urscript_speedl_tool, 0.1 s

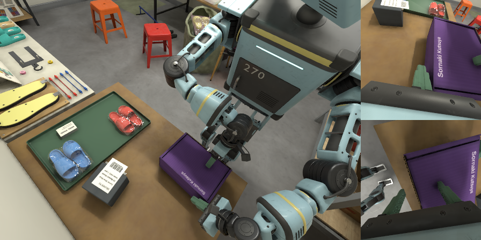R 225 639 267, -15 98 -16, -66 -22 -72, 82. L 135 660 106, -56 65 52, 69 1 73, 0. Base. Camera 1498, 10 81 58, 99 -12 0

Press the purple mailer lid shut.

speedl(in_tool([-0.005, 0.026, -0.081, 0.01, -0.03, -0.01]), a=5) # right
rq_move(106) # right
speedl(in_tool([0.020, -0.034, -0.049, 0.09, -0.06, -0.09]), a=5) # left
rq_move(254) # left
set_base([0.000, 0.000, 0.00])
